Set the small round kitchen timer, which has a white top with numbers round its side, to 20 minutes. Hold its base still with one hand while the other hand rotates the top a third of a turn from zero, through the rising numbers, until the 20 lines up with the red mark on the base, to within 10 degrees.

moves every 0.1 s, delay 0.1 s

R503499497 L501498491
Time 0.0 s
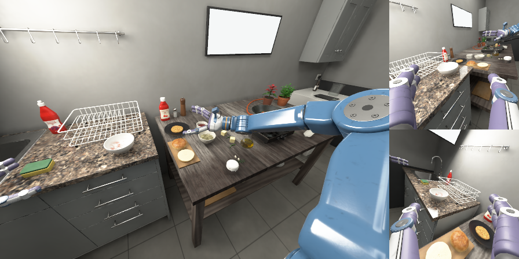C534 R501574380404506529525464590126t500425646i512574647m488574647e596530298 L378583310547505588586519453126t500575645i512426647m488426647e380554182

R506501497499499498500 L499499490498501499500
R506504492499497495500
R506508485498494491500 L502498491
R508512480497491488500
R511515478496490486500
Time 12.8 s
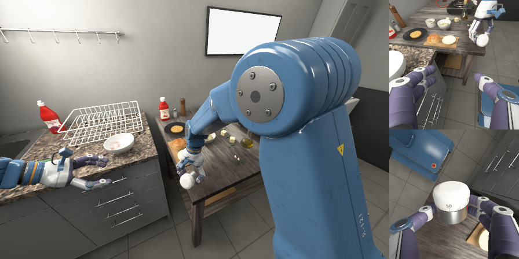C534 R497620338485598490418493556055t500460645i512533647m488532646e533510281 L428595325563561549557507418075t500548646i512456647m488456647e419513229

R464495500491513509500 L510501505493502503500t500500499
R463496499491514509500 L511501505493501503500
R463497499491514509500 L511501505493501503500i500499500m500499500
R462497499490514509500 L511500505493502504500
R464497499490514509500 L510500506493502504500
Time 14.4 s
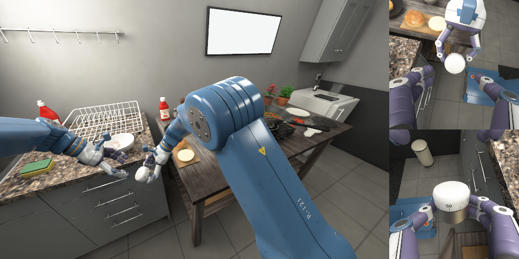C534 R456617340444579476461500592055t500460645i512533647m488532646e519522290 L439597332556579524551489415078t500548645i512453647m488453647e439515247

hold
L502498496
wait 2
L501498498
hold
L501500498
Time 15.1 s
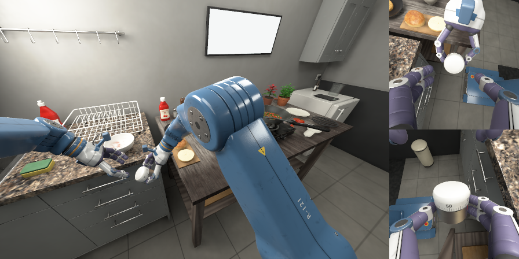C534 R456617339444579476461500592055t500460645i512533647m488532646e519522290 L439597332556579524551490415078t500548645i512453647m488453647e439515246

L506506500
L511513502
L515518504
L517521505
L516519505
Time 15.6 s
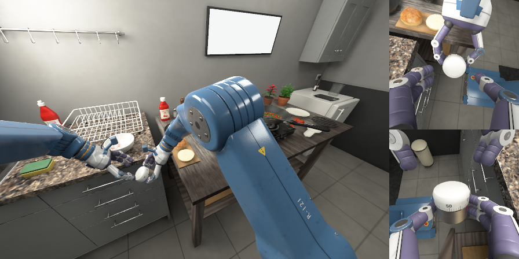C534 R456617339444579476461500592055t500460645i512533647m488532646e519522290 L444605334556580524551489415078t500548645i512453647m488453647e443518251

L514516503
L510511502
L507508500
L505503499
L503500498
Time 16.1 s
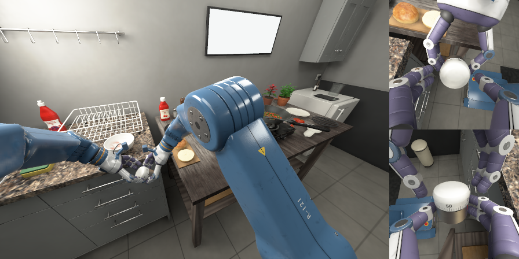C534 R456617339444579476461500592055t500460645i512533647m488532646e519522290 L449611336556579524551490415078t500548645i512453647m488453647e446520255

hold
hold
Lt500489500i500511500m500511500
L502499499t500488500i500512500m500512500
Lt500489500i500512500m500512500
Lt500492499i500506499m500506499
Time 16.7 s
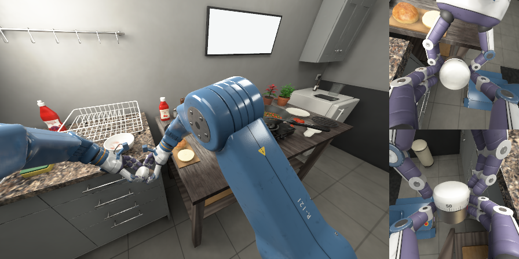C534 R456617340444579477461500592055t500460645i512533647m488532646e519522290 L449611336556579524551489415058t500539645i512464647m488464647e446520255

Lt500482496i500512498m500512498
L501499498t500473493i500517496m500518496
Lt500476494i500515497m500516497
Li500515497m500517497
R501498497500500500500 Lt500482496i500512498m500513498
L502499498501501500500t500487498i500508499m500509499
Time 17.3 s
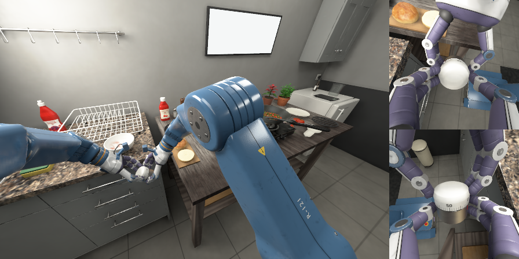C534 R456617340444580477462500592055t500460645i512533647m488532646e519522290 L449611336556579524551489415052t500536645i512467646m488466646e446520255

L502499498506508502500t500492499i500505499m500505499
L502499498512517505500t500494500i500503500m500504500
L502499499518526508500
L502499499522531509500t500493499
L503499498525536510500
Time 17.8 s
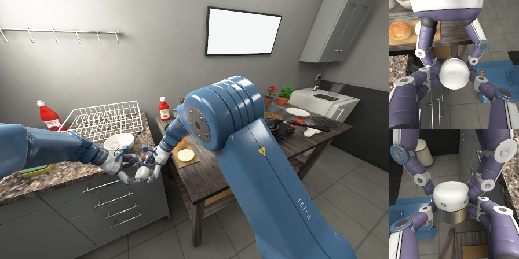C534 R456617340444580477462500592055t500460645i512533647m488532646e519522290 L449611336556579524519516403054t500537646i512467646m488466647e446520255

L503499498527538511500
L503498498527538512500
L503498498528540512500
L503499498527540512500
L502499498526538511500
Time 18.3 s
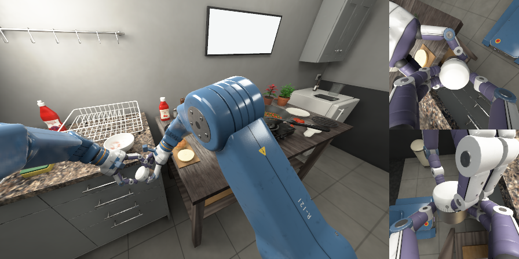C534 R456617340444580477462500592055t500460645i512533647m488532646e519522290 L449611336556580523449555434053t500537646i512467646m488466647e447520255

L502499498525536510500
L502499498523533509500
L503499498519527508500
L503499498515521506500
L503499498512516505500
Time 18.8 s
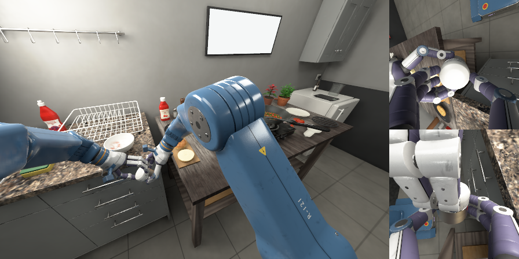C534 R456617340444580477462500592055t500460645i512533647m488532646e519522290 L449611336556580523419558495054t500537646i512467646m488466647e447520255

L502499498508511503500
L502499498504506502500
hold
R500499497
hold
Lt500494500i500502500m500503500
Lt500498500i500501500m500501500
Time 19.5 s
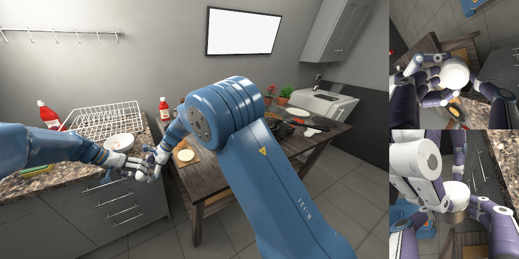C534 R456617340444579477462500592055t500460645i512533647m488532646e519522290 L449611336555580523417555507053t500537645i512467646m488466647e447520254

L502498498t500501500i500499500m500499500
Lt500503500i500497500m500497500
L501498498t500505500i500494500m500494500
L499496497t500512500i500487500m500487500
L496492495m500489500
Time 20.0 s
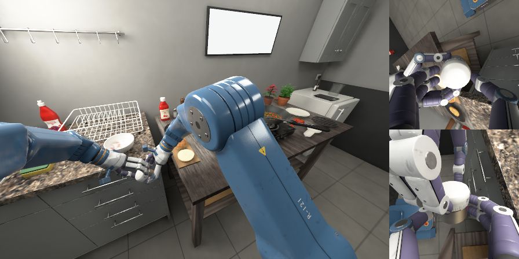C534 R456617340444579477462500592055t500460645i512533647m488532646e519522290 L449610336555580523417555507062t500542646i512463647m488462647e447520254

L491485493t500505500
R502498497 L485479490
R511499499499500502500 L476475487t500498500
R523499502499501505500 L469474484
R538500506498502507500 L465478482
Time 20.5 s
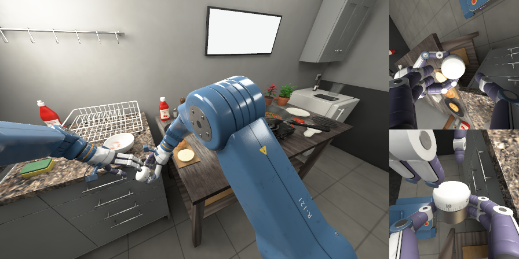C534 R459617340443578476462500592055t500460645i512533647m488532646e524521292 L440601332556580523417556507078t500549646i512453646m488453647e438515247

R550500509497502508500 L464483481
R555501511497502509500 L468489484
R555502511497502509500 L475494486
R555503511498502508500 L486498491
R555503511498501507500
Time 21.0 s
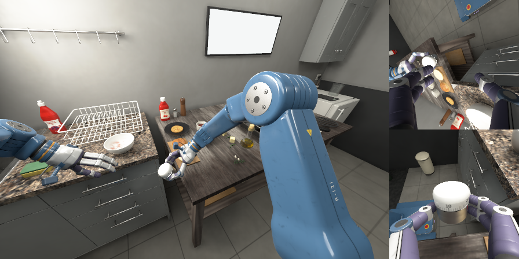C534 R485618345429566474465499594055t500460645i512533647m488532646e559523305 L423595324556580523417556507078t500548646i512453646m488453647e425515238

R555504510497501507500 L501499498
R557505510497502507500
R557505510497503507500
R558505510497502507500
R557507508497502507500
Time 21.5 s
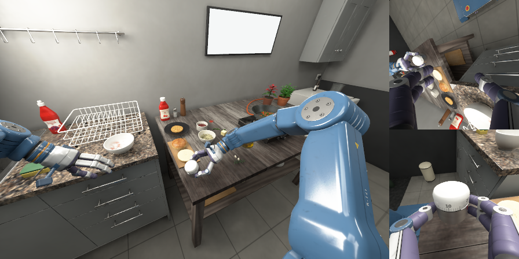C534 R513621351419553474468498595055t500460645i512533647m488532646e595540307 L423595324556580523417556507078t500548646i512453646m488453647e425515239

R557509508496502507500
R556511508496502509500
R554513507496502510500
R547515506496502509500
R537515504497502509500
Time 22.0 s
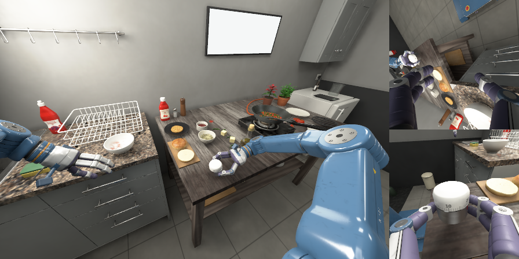C534 R540628357411536474472499596055t500460645i512533647m488532646e608558306 L423595324556580523417555507078t500548646i512453646m488453647e425515239

R526516502497502507500
R517514500498502505500
R509511499499501503500
R505507498
hold
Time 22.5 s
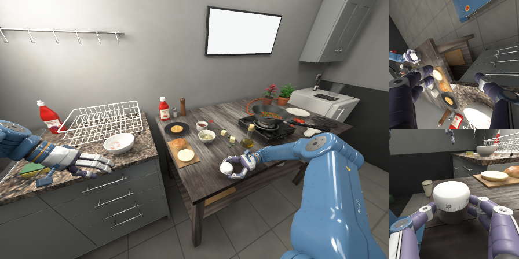C534 R549637359407525475474500597055t500460645i512533647m488532646e603565312 L423595324555580523417555507078t500548646i512453646m488453647e425515239

R502498496
hold
hold
Rt500513498i500488497m500490498 Lt500506500i500493500m500494500
R503497497t500504500i500496500m500497500 Lt500518500i500482500m500482500
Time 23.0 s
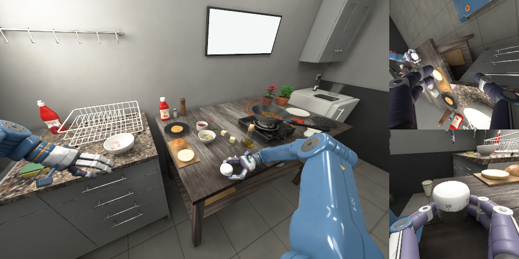C534 R550638359407525475474500597055t500460645i512533647m488532646e603565312 L423595324555580523417555507080t500549646i512452647m488452647e425515239

Rt500499500i500501500m500501500 Lt500525500i500478501m500479501
R504496497t500497500i500503500m500503500 Lt500520499
R506495498t500496500i500505500m500505500 Li500489499m500488499
R509493499t500484500i500520500m500520500 Lt500504499m500494499
R514489500500500498500t500487500i500518500 Lt500501500
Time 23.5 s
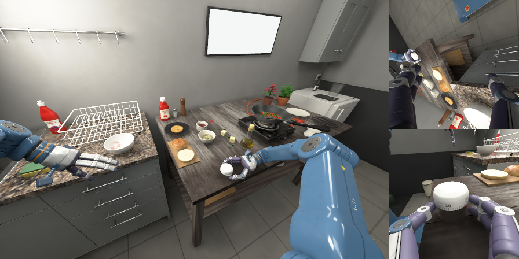C534 R551637360407525475474500597070t500452646i512540648m488539647e604565312 L423595324556580523417555507126t500575645i512428647m488427647e425515239

R519484501501500496500t500493500i500513499 Li500498500
R523478501502501491500
R525473501503501487500t500501500
R526468500503500485500
R526466499503500485500
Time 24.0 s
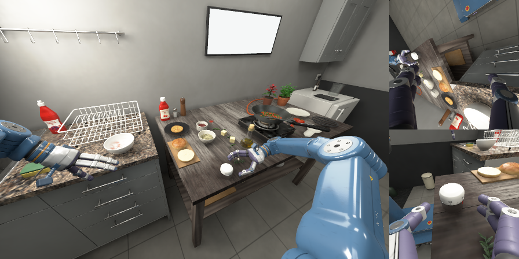C534 R562627363413542476474500597090t500446646i512553647m488553647e614562302 L423595324556580523417555507126t500575646i512426647m488426647e425515239

R525464499504500485500
R525462499504500485500
R521466497503500487500
R516473495502500491500
R509483493500500495500
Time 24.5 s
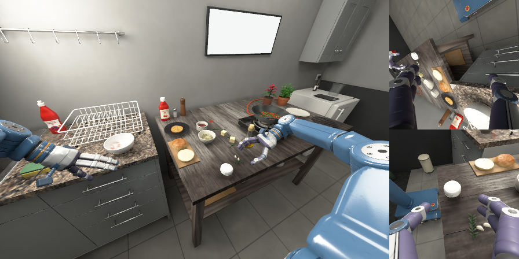C534 R573611366425563480474500597090t500446646i512553647m488553647e620558294 L423595324556580523417555507126t500575646i512426647m488426647e425515239

hold
R503498492500500500500
hold
hold
hold
hold
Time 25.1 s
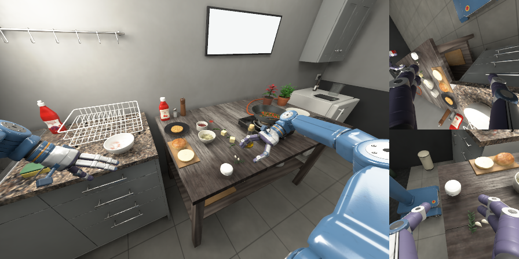C534 R574610366426564480474501597090t500446646i512553647m488553647e620557294 L423595324556580523417555507126t500575646i512426647m488426647e425515239

R501498492
hold
hold
hold
hold
hold
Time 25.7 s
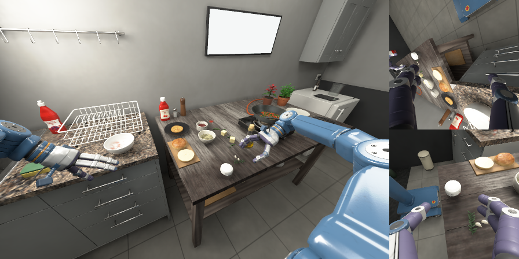C534 R573610366426564480474501597090t500446646i512553647m488553647e619557294 L423595324556580523417555507126t500575646i512426647m488426647e425515239

hold
hold
hold
hold
hold
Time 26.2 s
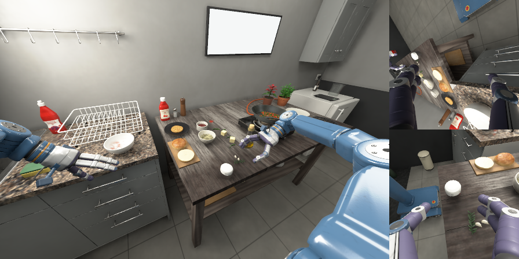C534 R573610366426564480474501597090t500446646i512553647m488553647e619557294 L423595324556580523417555507126t500575646i512426647m488426647e425515239

hold
hold
hold
hold
hold
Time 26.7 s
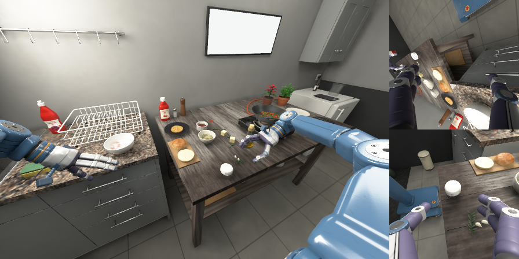C534 R573610366426564480474501597090t500446646i512553647m488553647e619557294 L423595324556580523417555507126t500575646i512426647m488426647e425515239

done
